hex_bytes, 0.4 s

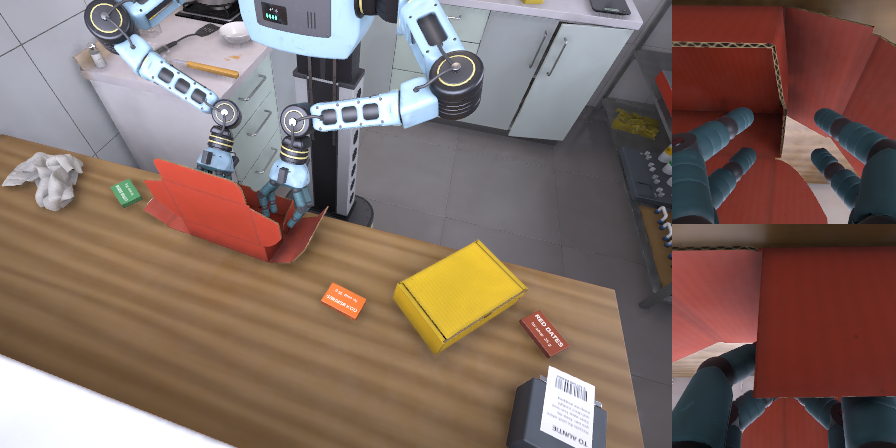R -319 680 603, -26 69 -68, 93 -1 -36, 0, tips 18 -4 130, 19 9 130, -19 6 130, -19 -4 129. L -117 638 524, -22 88 -43, 92 5 -38, 45, tips 18 31 131, 19 -31 131, -19 -31 131, -19 31 131. Base. Camera 730, 1 79 62, 100 -1 0

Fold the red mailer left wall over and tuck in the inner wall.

800800800800800800FF17FB81B7E68007D87CC8007D87CD8008347CD72B9E6682C3AB736EC974800800800800800800800800800800800800800800800
